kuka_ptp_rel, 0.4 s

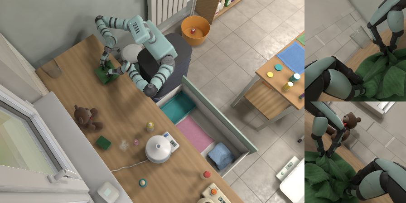R joints 76 72 -40 142 66 -85 97, 519 -107 296, 36 25 -90, 86 29 42, 0, tips 14 33 105, 18 44 106, 3 40 104. L joints 125 60 -92 132 55 -71 122, 529 -7 296, 33 -28 -90, -83 36 -42, 0, tips 14 -30 105, 19 -43 106, 4 -43 106. Torso joints 96. Base. Camera 732 912 1883, -20 -32 -93, -82 57 -1

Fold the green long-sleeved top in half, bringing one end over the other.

R: PTP_REL {A1 -0.79, A2 -0.03, A3 -0.13, A4 0.06, A5 -0.98, A6 0.45, A7 -0.17}
L: PTP_REL {A1 -0.62, A2 -0.17, A3 -0.10, A4 -0.03, A5 -0.72, A6 -0.10, A7 0.21}
L: GRIP(0.0)
